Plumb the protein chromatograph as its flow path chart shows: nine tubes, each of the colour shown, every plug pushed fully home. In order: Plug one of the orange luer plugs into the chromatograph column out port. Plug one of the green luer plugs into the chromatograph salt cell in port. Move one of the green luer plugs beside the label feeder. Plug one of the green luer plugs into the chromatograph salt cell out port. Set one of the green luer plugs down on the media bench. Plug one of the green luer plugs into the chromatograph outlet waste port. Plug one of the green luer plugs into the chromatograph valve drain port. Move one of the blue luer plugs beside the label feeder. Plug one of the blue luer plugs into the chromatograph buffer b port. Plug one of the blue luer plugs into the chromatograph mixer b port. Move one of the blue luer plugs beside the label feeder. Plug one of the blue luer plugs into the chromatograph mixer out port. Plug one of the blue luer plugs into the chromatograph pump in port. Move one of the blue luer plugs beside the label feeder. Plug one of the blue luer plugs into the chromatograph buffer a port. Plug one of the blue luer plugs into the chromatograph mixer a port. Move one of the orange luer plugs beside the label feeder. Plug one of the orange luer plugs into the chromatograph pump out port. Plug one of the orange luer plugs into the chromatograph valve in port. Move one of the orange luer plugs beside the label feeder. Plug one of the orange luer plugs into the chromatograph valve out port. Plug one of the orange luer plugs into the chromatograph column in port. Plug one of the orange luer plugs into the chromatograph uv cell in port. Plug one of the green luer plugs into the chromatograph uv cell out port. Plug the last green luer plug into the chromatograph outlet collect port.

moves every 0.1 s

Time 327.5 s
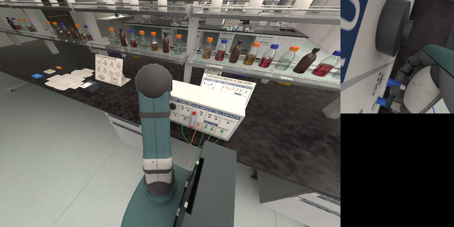C545 R485655411459555572553579469001t518535606i519557607m507545563e491539320 E434546

R501499499
hold
hold
hold
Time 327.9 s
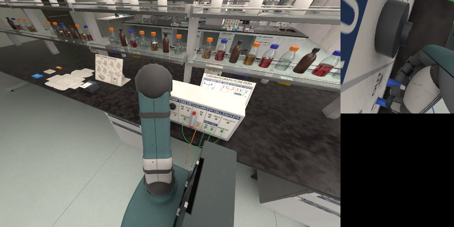C545 R485655411459555572553579469001t518535606i519557607m507545563e491539320 E434546

R500501501
R500501502
R501500503
hold
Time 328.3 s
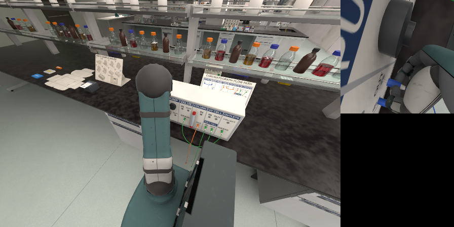C545 R485655411459555572553579469001t517535606i519557607m507545563e491540320 E434546

R501500502
R501500503
Rt501509496i501492496
Rt502511495i502490495
